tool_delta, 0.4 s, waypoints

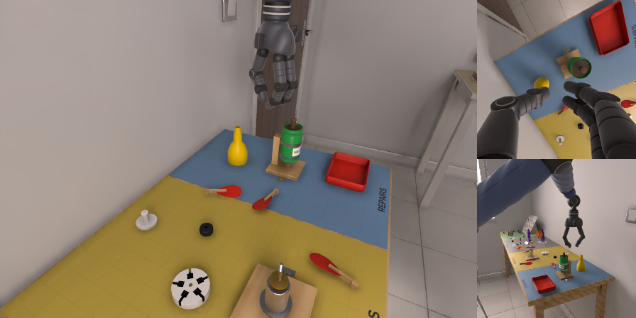R 79 234 660, -2 100 1, 56 2 -83, 23, tips 0 -23 176, 15 22 178, -15 22 178. Base. Camera 436, 0 54 84, 100 -1 0

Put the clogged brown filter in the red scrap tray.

R522526500499500579501t500500500i500500500m500501500 B500500500
